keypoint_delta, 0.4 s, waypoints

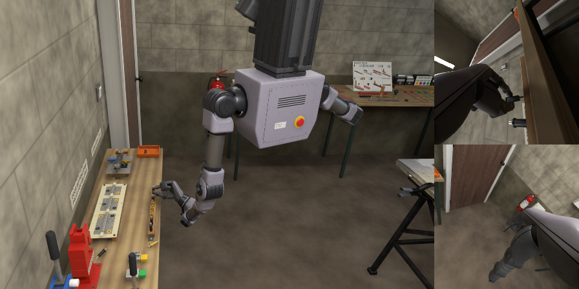R 387 676 1807, 0 100 0, -47 0 89, 96, tips 15 -12 123, 26 105 124, 5 106 125, -16 106 122, -40 102 103. L -247 980 1366, -98 -12 -16, 10 41 -91, 2, tips 15 -34 124, 21 -56 125, 5 -44 66, -12 -41 59, -27 -39 54. Base. Camera 1892, 3 46 89, 100 -5 0

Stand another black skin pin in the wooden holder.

R500500500 L500505498500497505501502498t501496499i500503499m500500501r500500500l500500500 B500500500
